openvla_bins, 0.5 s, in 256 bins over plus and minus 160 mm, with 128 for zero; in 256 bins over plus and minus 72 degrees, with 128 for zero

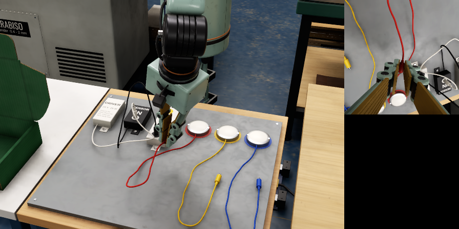R -10 55 1193, -10 64 76, -76 -54 36, 11. Base. Camera 853, -1 -81 -59

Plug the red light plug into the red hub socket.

138 91 151 112 131 174 0 128 128 128
